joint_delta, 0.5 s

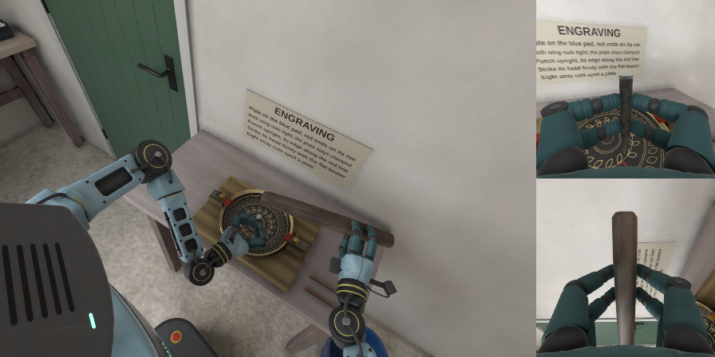R joints 92 72 -106 126 -28 -32 -67, 579 -169 294, 91 42 0, -1 1 -100, 18, tips 18 -16 131, 19 18 130, -19 18 130, -19 -16 131. L joints 80 22 -127 119 -24 -103 -150, 494 55 143, 100 -5 0, -5 -100 0, 6, tips 19 11 107, 19 -11 107, -19 -11 107, -19 11 107. Torso joints 677. Base. Camera 159 -158 855, 52 34 -79, 68 -72 13

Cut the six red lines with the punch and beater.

R466450495526489418489485t500530485i500455464m500455463r500543469 L483493491480489502512494t500488492i500519481m500519481r500481482 B500500500
